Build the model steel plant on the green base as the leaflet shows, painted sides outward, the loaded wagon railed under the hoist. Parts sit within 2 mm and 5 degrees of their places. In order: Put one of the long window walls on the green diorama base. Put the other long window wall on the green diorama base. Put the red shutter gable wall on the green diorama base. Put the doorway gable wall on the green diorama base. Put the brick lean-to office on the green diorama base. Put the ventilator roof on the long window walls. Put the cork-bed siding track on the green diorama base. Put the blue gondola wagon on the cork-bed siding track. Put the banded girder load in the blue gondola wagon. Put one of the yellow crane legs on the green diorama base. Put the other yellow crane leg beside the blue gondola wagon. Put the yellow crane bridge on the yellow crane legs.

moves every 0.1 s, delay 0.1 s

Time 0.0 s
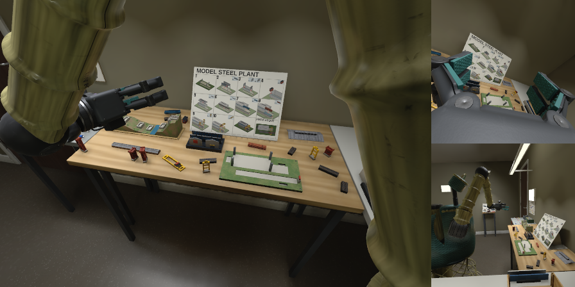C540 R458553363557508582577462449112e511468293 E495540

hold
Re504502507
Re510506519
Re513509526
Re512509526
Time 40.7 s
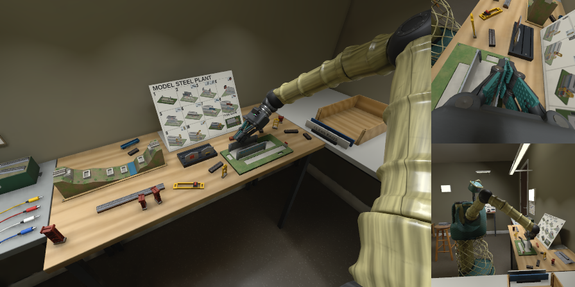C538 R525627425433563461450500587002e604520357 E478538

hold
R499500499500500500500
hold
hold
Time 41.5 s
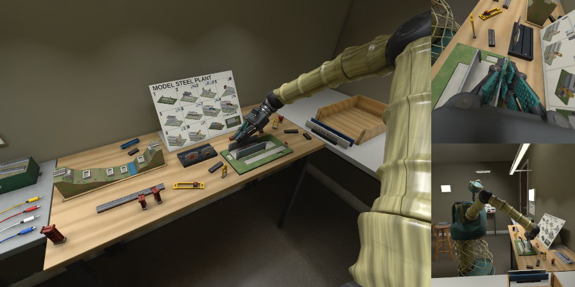C538 R525627425432563461450500587016e604520358 E478538

R500495499e503500499
R499487499e504496496
R494480497
R484476493
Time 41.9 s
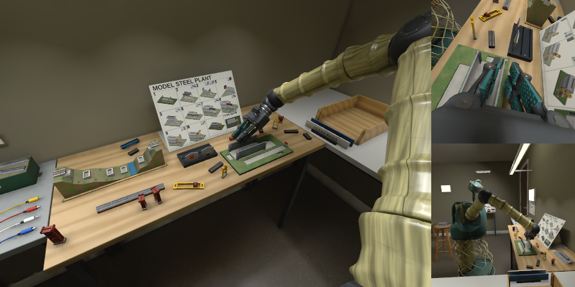C538 R525625424432563461450500587021e605520357 E478538

R473477488499500501500
R463481484
R459487482499500501500
R457490481499500502500
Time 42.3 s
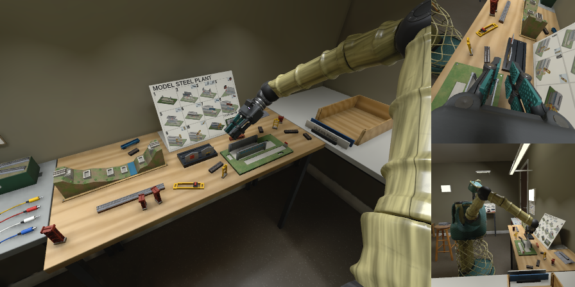C538 R514616420432562461450501587021e601513354 E478538

R456493480
R456496480499500502500e486496504
R455498481499500502500e486499506
R456500482499500502500
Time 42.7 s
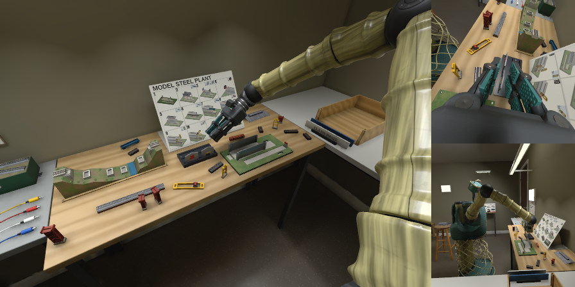C538 R495613411431560460450501587021e594509355 E478538

R460504482
R468507485
R477508490500501501500
R487509494
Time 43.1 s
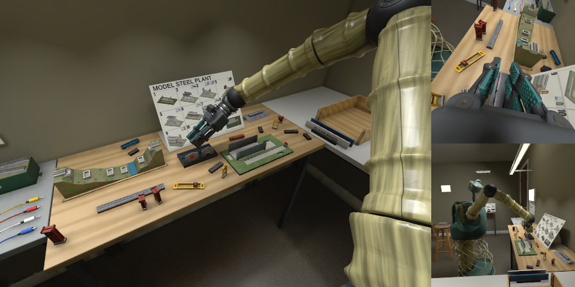C538 R478614403430559459450501587021e586509358 E478538

R494508497499500501500
R497505499
hold
hold
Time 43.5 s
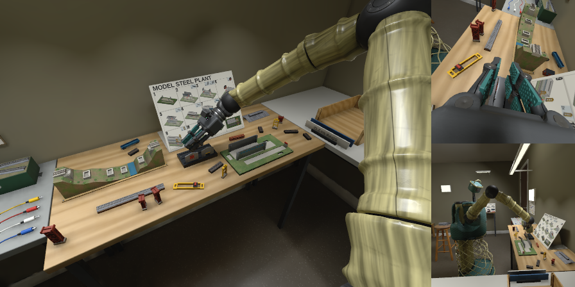C538 R473618402429557459450501587021e584511360 E478538

hold
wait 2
R500507500
R500514500
R500518500
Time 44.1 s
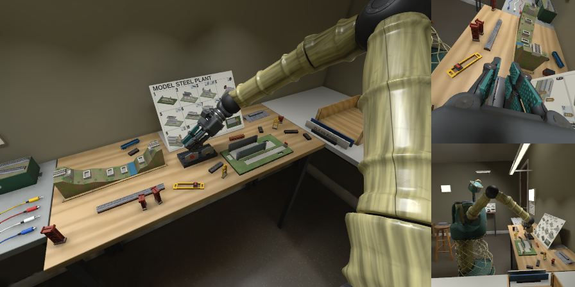C538 R474619402429557459450501587021e584512361 E478538

R500517500
R500512500
R500507500501500500500
R500503499
